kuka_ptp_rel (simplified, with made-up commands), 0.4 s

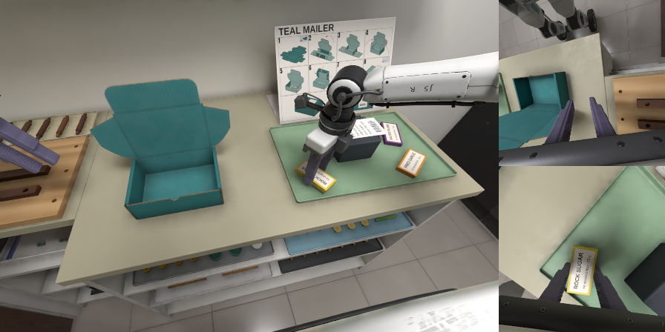R joints 101 48 -119 98 -86 69 15, 473 -270 870, 0 0 -100, 53 -85 0, 50. L joints 69 53 -46 78 90 -106 23, 516 332 1013, 0 -34 -94, -1 94 -34, 34. Torso joints 381. Base. Head -12 50. Camera 146 -16 1346, 63 -13 -77, -21 -98 0

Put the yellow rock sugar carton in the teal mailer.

R: PTP_REL {A1 7.25, A2 -0.28, A3 4.49, A4 1.16, A5 5.77, A6 9.39, A7 -1.25}
R: GRIP(48.5)
L: PTP_REL {A1 0.02, A2 -0.09, A3 -0.05, A4 -0.20, A5 -0.06, A6 0.01, A7 -0.11}
